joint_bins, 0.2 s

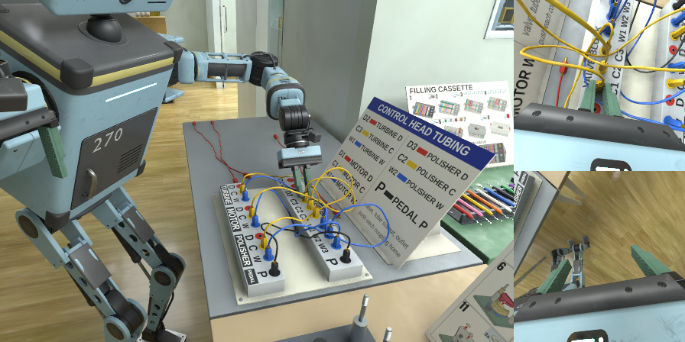R joints 162 85 -97 130 -61 115 -128, 299 -381 310, 0 0 -100, 0 -100 0, 110. L joints 111 50 -101 106 80 -40 5, 552 150 61, 33 -48 -81, -82 -57 0, 14. Torso joints 404. Base. Camera 707 -600 525, -32 82 -47, 93 37 1

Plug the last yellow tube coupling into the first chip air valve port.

128 128 128 128 128 128 128 255 128 128 128 128 128 128 128 0 128 128 128 128
